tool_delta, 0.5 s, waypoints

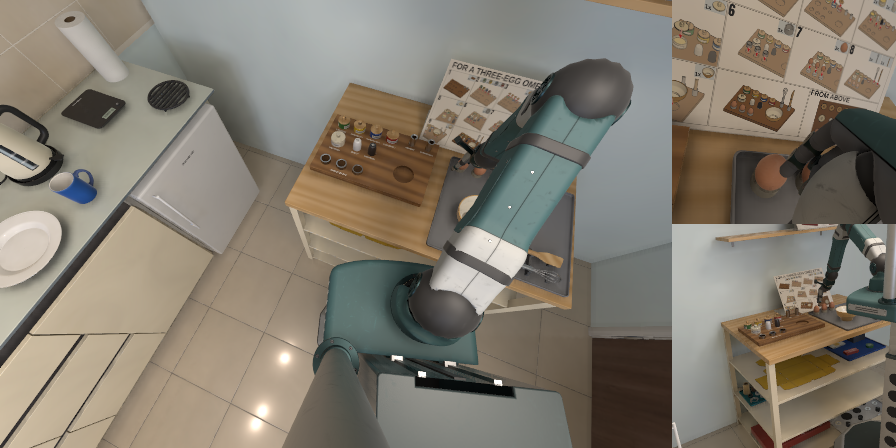R 457 759 560, -22 96 20, 80 6 60, 39, tips 15 10 125, 15 83 126, 6 44 74. Base. Camera 1727, 0 92 39, 100 0 0

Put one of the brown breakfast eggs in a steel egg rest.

R397622463483510529499t500499500i500501500m499499499 B500500500
